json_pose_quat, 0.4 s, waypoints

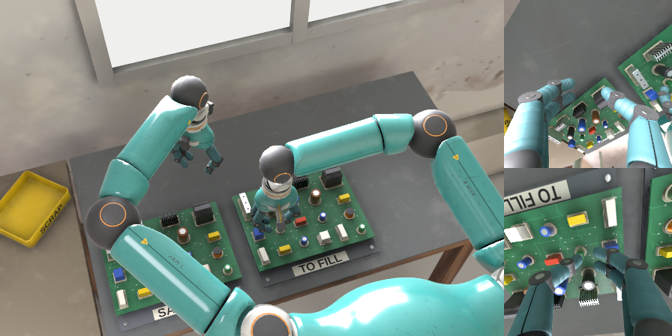R 420 128 62, 1 -1 -100, 4 100 -1, 15, tips 0 -17 147, 12 15 146, -12 16 147. L 566 276 131, 0 0 -100, -62 -79 0, 38, tips 0 28 146, 12 -27 147, -12 -27 147. Base. Camera -244 326 1289, 55 -12 -83, -20 -98 1
{"right": {"position": [0.420, 0.128, 0.062], "rotation": [0.005, 0.021, 1.000, -0.007], "gripper": 0.015, "thumb": [0.000, -0.017, 0.147], "index": [0.012, 0.015, 0.146], "middle": [-0.012, 0.016, 0.147]}, "left": {"position": [0.566, 0.276, 0.131], "rotation": [0.002, 0.945, -0.327, -0.002], "gripper": 0.038, "thumb": [0.000, 0.028, 0.146], "index": [0.012, -0.027, 0.147], "middle": [-0.012, -0.027, 0.147]}, "base": [0.000, 0.000, 0.000]}

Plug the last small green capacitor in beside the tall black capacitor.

{"right": {"position": [0.420, 0.126, 0.069], "rotation": [0.004, 0.022, 1.000, -0.006], "gripper": 0.017, "thumb": [0.000, -0.020, 0.147], "index": [0.012, 0.014, 0.146], "middle": [-0.012, 0.015, 0.147]}, "left": {"position": [0.566, 0.276, 0.130], "gripper": 0.039, "thumb": [0.000, 0.029, 0.146], "middle": [-0.012, -0.028, 0.147]}}
